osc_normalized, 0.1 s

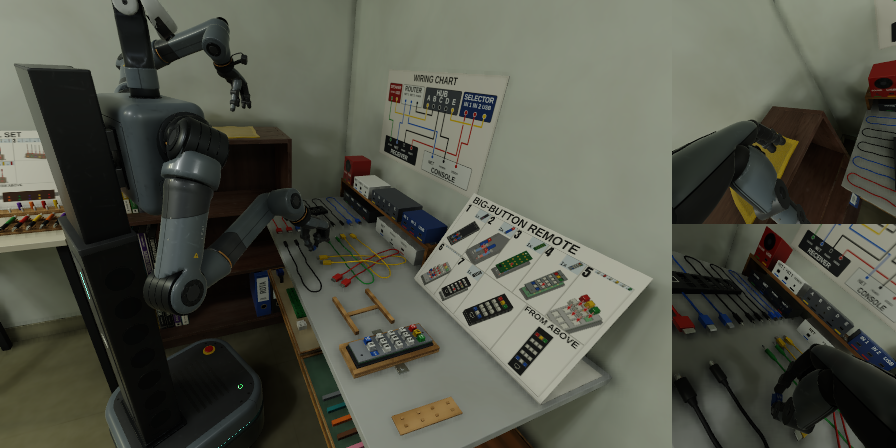R 391 -236 38, 8 1 -100, 99 -12 8, 2, tips 17 32 123, 24 58 125, 6 44 72, -13 40 64. L 428 216 410, 0 0 -100, -82 -57 0, 96, tips 17 13 122, 29 -106 123, 6 -107 125, -18 -107 121. Camera -232 -870 555, 67 59 -44, 68 -73 6

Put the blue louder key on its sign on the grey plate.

[0.036, -0.128, 0.025, 0.000, 0.000, -0.054, 1.00, 0.000, 0.000, 0.000, 0.000, 0.000, 0.000, 0.000, 0.000, 0.000, 0.000, 0.000, 0.000, 0.000, 0.000, 0.000, 0.000, 0.000, 0.000, -1.00, 0.000, 0.000, 0.000, 0.000, 0.000, 0.000, 0.000, 0.000, 0.000, 0.000, 0.000, 0.000]
